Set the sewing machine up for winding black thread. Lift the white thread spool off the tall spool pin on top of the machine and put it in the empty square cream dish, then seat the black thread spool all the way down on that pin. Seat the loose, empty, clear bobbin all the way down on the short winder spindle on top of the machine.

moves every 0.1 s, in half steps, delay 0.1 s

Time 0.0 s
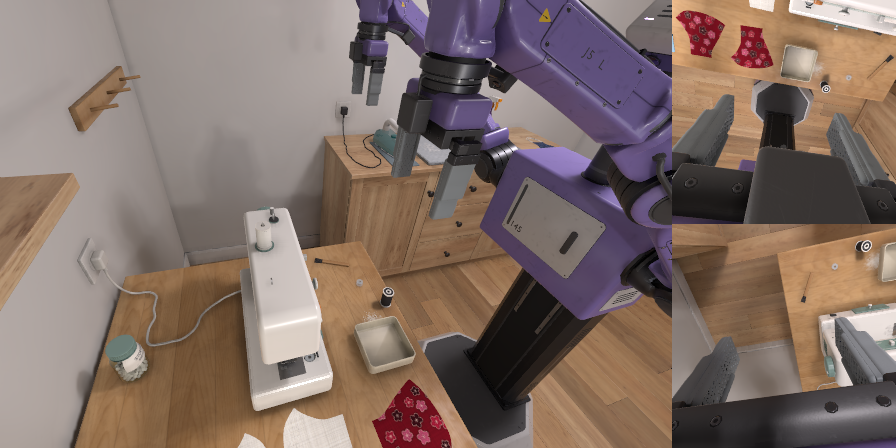C536 R524550453500600500528500404094e589534487 L531548336500600500472500596094e603535329

hold
R500494500 L500494500e500494500
R500482500e500482500 L500482500e500482500
R500464500e500464500 L500464500e500466500
R503448499e501450496 L501448498e492462504
R503436499e503440492 L501436498e487464508
R503438499e502442494 L500438500e489460507
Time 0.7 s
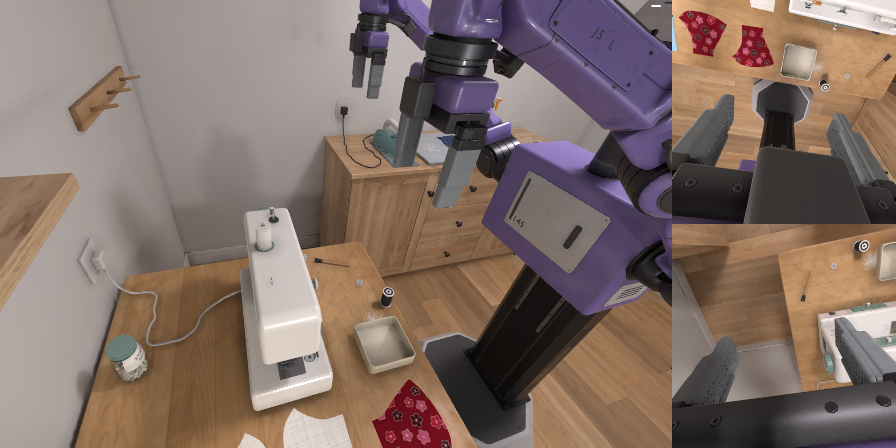C536 R524544453500600500528500404094e589529487 L531543336500600500472500596094e603530329

R500442500e501444496 L499442502e495454502
R499448502e500448500 L499446502e500446500
R499456502e498454506 L500456500e511436493
R500472500e497470508 L501472498e515444493
Le511468493
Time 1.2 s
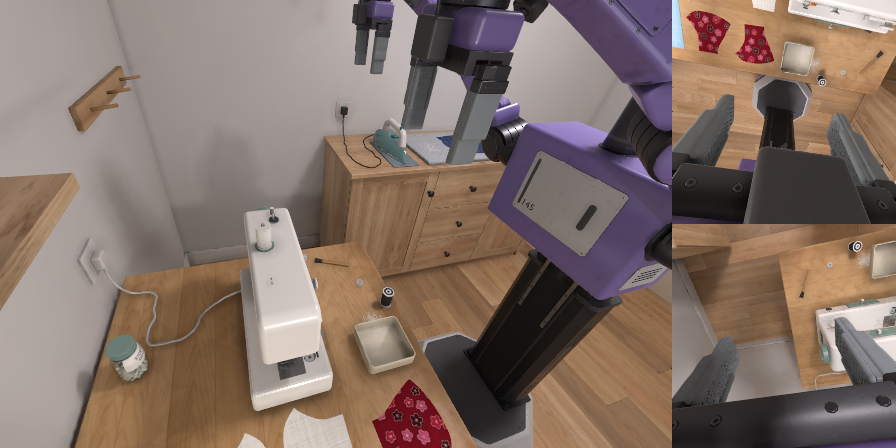C536 R524531453500600500528500404094e590516487 L531530336500600500472500596094e602519330

hold
hold
hold
L500498500
hold
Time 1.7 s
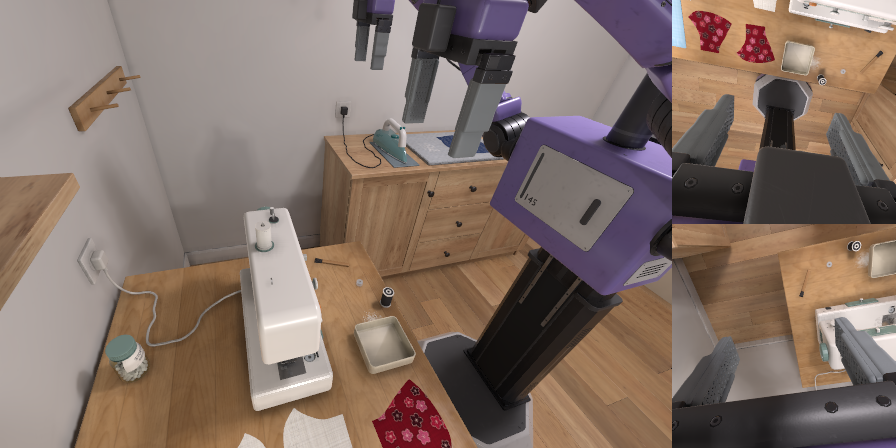C536 R524530453500600500528500404094e589515487 L531528336500600500472500596094e603515329

R500498500500498500500
R491502497503490503500
R478504490507476505500
R462510482512456509500
R444514471516438510500
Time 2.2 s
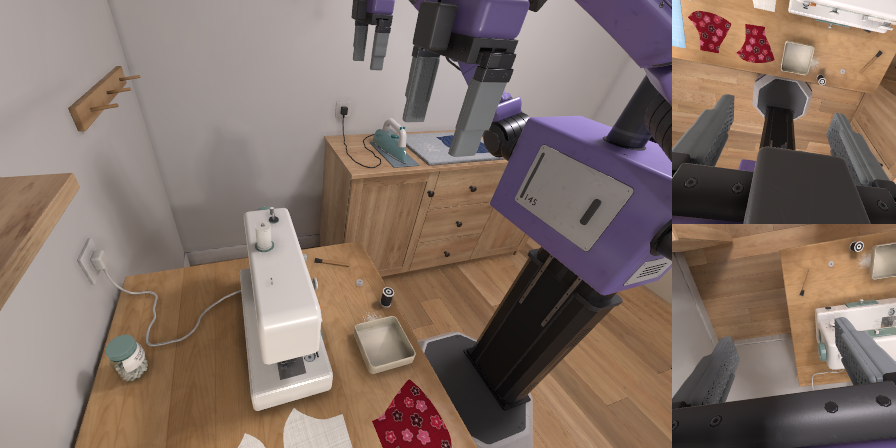C536 R522530453499600502534502406094e589514486 L531528336500600500472500596094e603516329

R429518462521418512500
R415526448528402512500e449506452
R401534432530386511500e441512445
R393544414533374510500e436522436
R388556398535364508500e434528429
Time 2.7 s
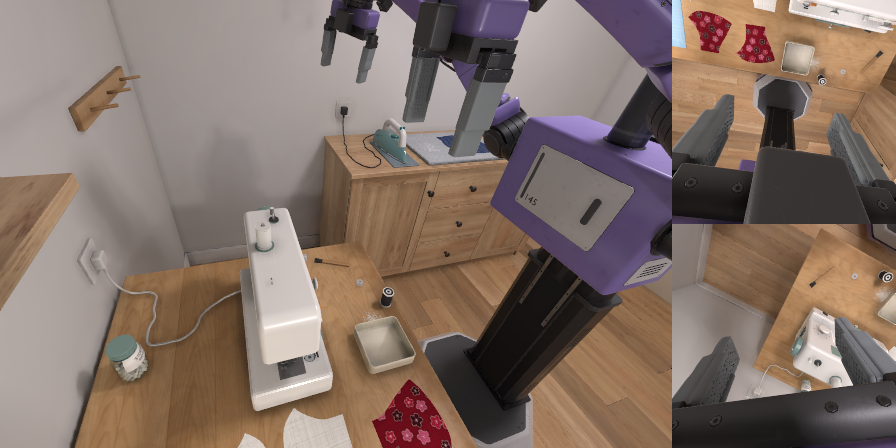C536 R506535443486598514583519448094e579514476 L531528336500600500472500596094e603515329

R389568379538358507500e434538425
R392578363538354507500e434548425
R403588352538354507500e437556426
R415596346535358508500e444564431
R430602347533366510500e452566434
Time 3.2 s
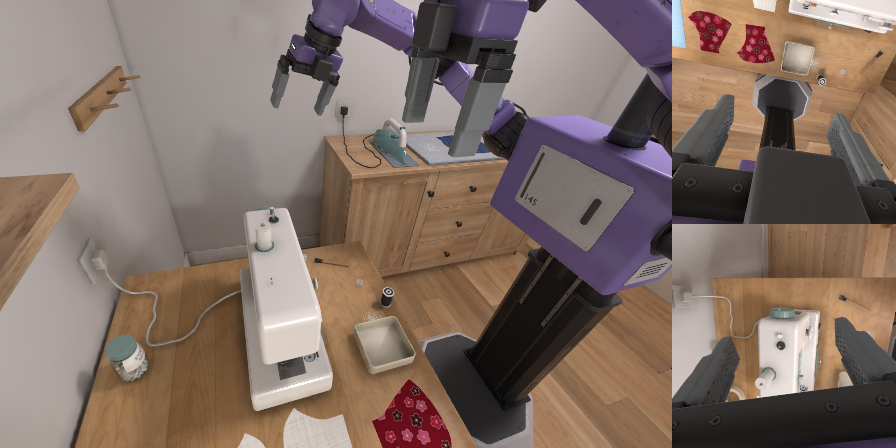C536 R481550416465593514580522556094e564523458 L531528336500600500472500596094e603515329

R447600351528376512500e460568441
R460596362523390513500e468568448
R474586378517404512500e474562454
R484574396513420511500e481554463
R491560418509438510500e487546472
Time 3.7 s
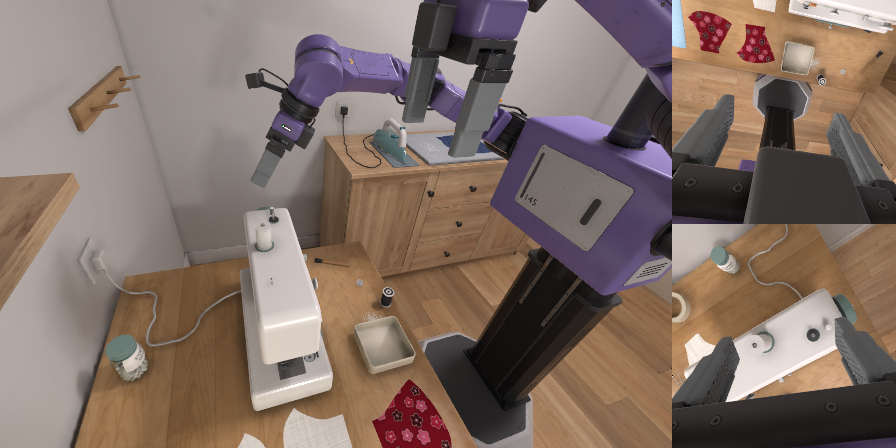C536 R469573384454589495499506600094e555538444 L531528335500600500472500596094e603515329

R495542443505456508500
R497524467502476507500
R498510487501490504500
R501502496
hold
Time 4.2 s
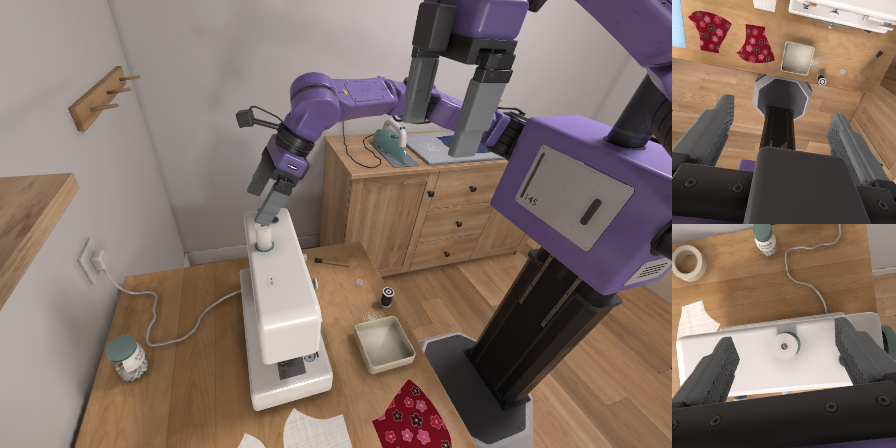C536 R468582371453587484468500595094e553544439 L531528336500600500472500596094e603515329

hold
hold
R499512497500500500461
R499526496
R498548493
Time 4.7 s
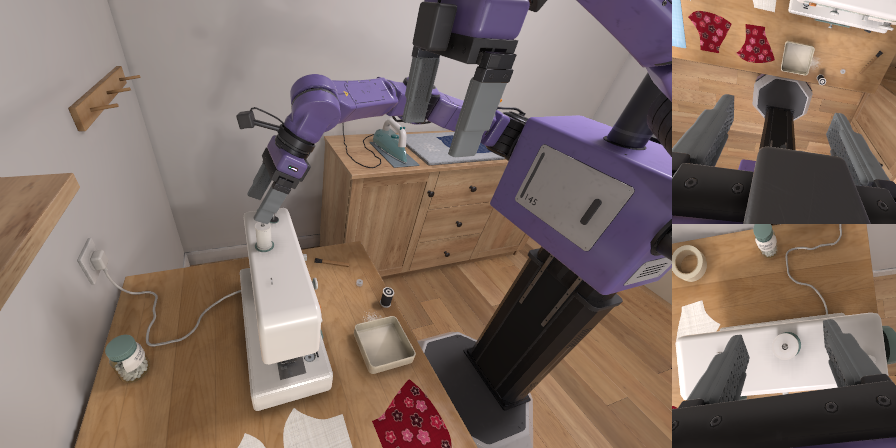C536 R468583371453587484467500595058e553545439 L531528336500600500472500596094e603515329

R499560496
R499562497
R500556500
R500540500
R500528500
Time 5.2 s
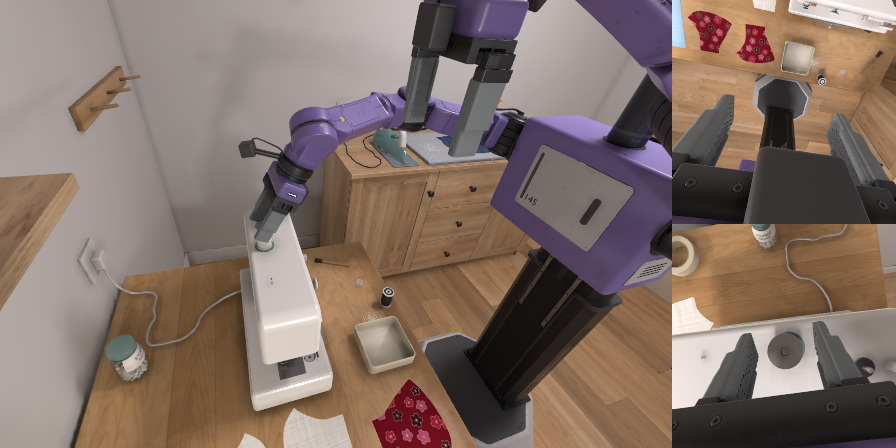C536 R468596370453587484467500595055e552550440 L531528336500600500472500596094e603515329

hold
hold
hold
R502500501500500500467
hold
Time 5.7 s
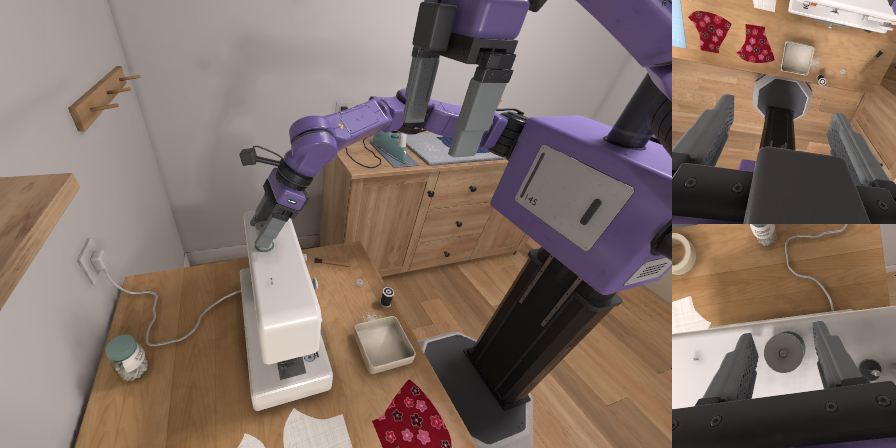C536 R468598370453587484467500595055e551552440 L531528336500600500472500596094e603515329

hold
hold
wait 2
R500486500
R500468500
R500444500
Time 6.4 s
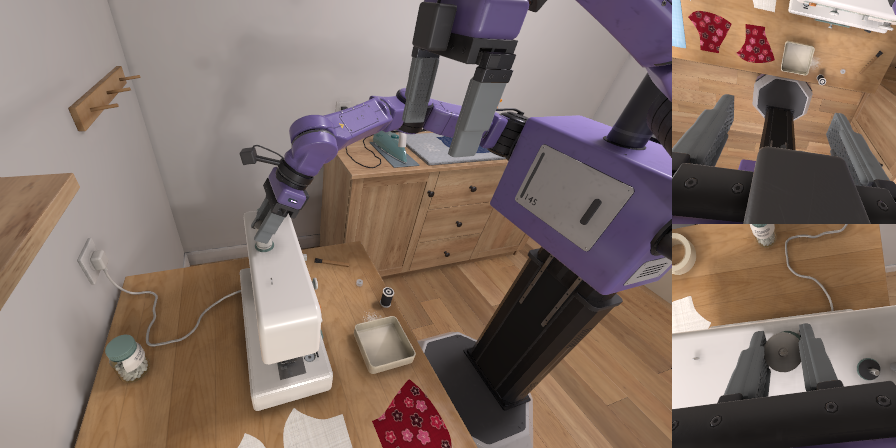C536 R468597370453587484468500595031e552551441 L531528336500600500472500596094e603515329

R503428499
R503416499500498500500
R510416497
R525434494500496500500
R548458490500496500500
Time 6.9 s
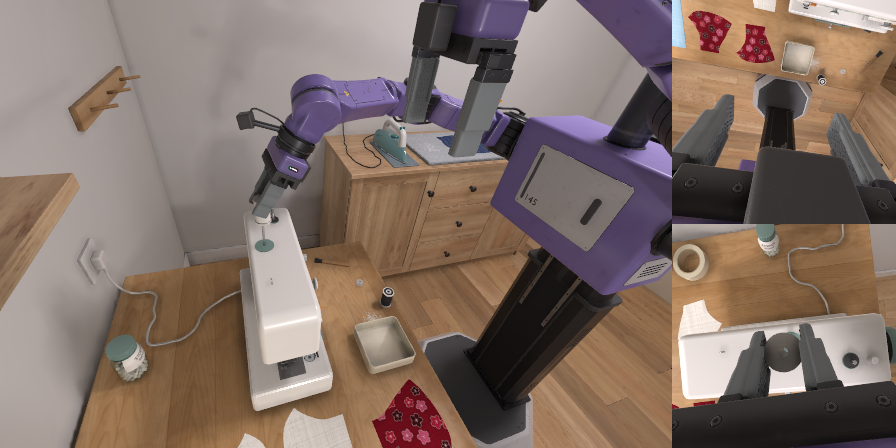C536 R469580370453587483467500594031e553545439 L531528336500600500472500596094e603515329

R575492487500494500500
R598518482501494498500
R607546479501492498500
R610562478501492498500
R603578480501492498500
